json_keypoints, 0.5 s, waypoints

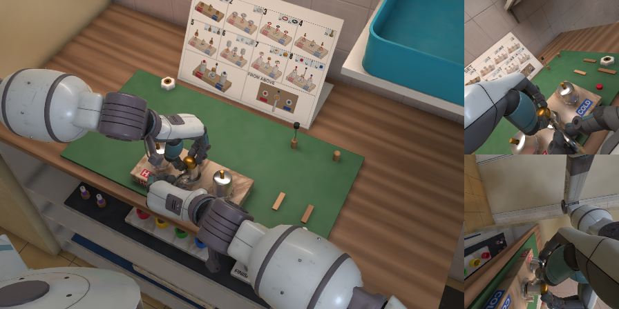R 523 274 109, 49 58 -65, -63 75 20, 7, tips 22 45 153, 30 76 156, 6 69 152. L 594 314 111, 1 0 -100, -100 1 -1, 19, tips 21 -37 153, 34 -77 154, 8 -76 155. Base. Camera 237 -276 1043, 38 46 -80, 76 -65 -1
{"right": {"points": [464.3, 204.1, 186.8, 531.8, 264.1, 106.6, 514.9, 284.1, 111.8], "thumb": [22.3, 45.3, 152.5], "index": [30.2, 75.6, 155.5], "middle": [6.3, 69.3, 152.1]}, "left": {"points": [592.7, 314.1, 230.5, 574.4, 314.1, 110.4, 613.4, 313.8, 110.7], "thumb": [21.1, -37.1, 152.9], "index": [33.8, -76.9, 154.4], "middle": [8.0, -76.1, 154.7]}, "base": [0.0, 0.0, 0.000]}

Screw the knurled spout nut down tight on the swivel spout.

{"right": {"points": [459.5, 206.9, 186.4, 527.2, 266.8, 106.8, 515.2, 282.3, 110.7], "thumb": [25.0, 60.8, 147.5], "index": [28.5, 53.4, 146.2], "middle": [6.6, 64.6, 149.8]}, "left": {"points": [594.0, 312.8, 230.5, 582.2, 311.8, 110.5, 606.4, 311.0, 110.6], "thumb": [16.9, -71.0, 138.9], "index": [31.1, -60.1, 148.7], "middle": [7.7, -58.4, 146.0]}}
